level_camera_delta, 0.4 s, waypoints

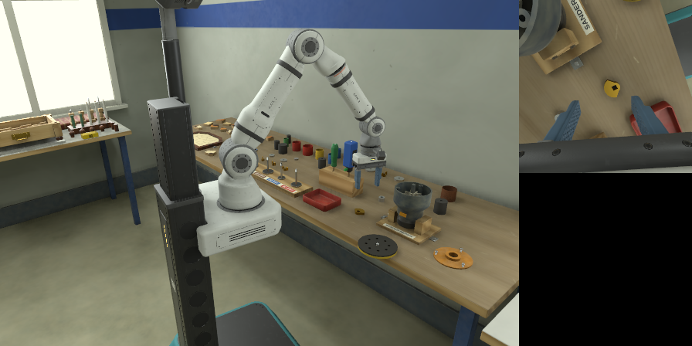R 377 595 1269, 0 100 0, -97 0 -24, 68. Base. Camera 1484, -1 39 92, 100 4 0

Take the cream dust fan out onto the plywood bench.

R543431464500565500500 B500500500
